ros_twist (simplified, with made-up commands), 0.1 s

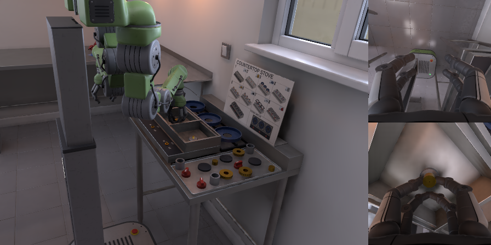R 391 171 67, 0 -1 -100, 66 -75 0, 19, tips 18 -17 146, 18 17 146, -18 4 145, -18 -5 145. L 90 454 120, 0 0 -100, 100 6 0, 60, tips 18 38 147, 18 -38 146, -18 -38 146, -18 38 146. Base. Camera -204 -1093 728, 41 80 -43, 90 -43 5

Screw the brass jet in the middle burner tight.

right_twist: {linear: {x: 0.000, y: 0.000, z: 0.000}, angular: {x: -0.01, y: 0.01, z: -0.08}}
right_gripper: {position: 0.004}
right_thumb: {thumb_x: 0.000, thumb_y: 0.000, thumb_z: 0.000}
right_index: {index_x: 0.000, index_y: 0.000, index_z: 0.000}
right_middle: {middle_x: 0.000, middle_y: 0.000, middle_z: 0.000}
right_ring: {ring_x: 0.000, ring_y: 0.000, ring_z: 0.000}
left_twist: {linear: {x: 0.000, y: 0.000, z: 0.000}, angular: {x: 0.00, y: 0.00, z: 0.00}}
left_gripper: {position: 0.060}
left_thumb: {thumb_x: 0.000, thumb_y: 0.000, thumb_z: 0.000}
left_index: {index_x: 0.000, index_y: 0.000, index_z: 0.000}
left_middle: {middle_x: 0.000, middle_y: 0.000, middle_z: 0.000}
left_ring: {ring_x: 0.000, ring_y: 0.000, ring_z: 0.000}
cmd_vel: {linear: {x: 0.000, y: 0.000}, angular: {z: 0.00}}
